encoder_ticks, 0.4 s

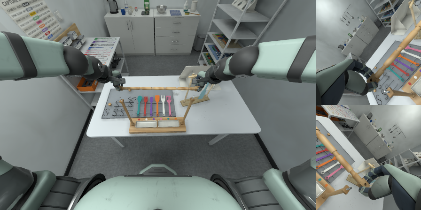R joints 160 24 25 121 35 -6 -9, 492 -202 430, -1 0 -100, 100 -2 -1, 15, tips 13 25 104, 20 53 106, 5 53 105, -8 36 46. L joints 163 16 17 121 23 -8 -6, 494 186 434, -1 0 -100, -100 2 1, 15, tips 13 -25 104, 20 -52 105, 5 -52 105, -8 -36 47. Torso joints 835. Base. Head 0 55. Camera 124 -5 807, 57 0 -82, 0 -100 0
3872,2326,2336,3421,2448,1981,1950,15,13,25,104,20,53,106,5,53,105,-8,36,46,3908,2233,2245,3421,2310,1962,1978,15,13,-25,104,20,-52,105,5,-52,105,-8,-36,47,835,0,0,2048,2049,2674

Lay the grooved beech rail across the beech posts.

3869,2324,2337,3418,2449,1982,1950,0,15,43,98,18,44,103,4,45,101,-8,36,46,3907,2236,2242,3420,2311,1964,1976,0,13,-45,97,18,-42,101,5,-43,101,-8,-36,47,835,-7,-13,2057,2050,2673
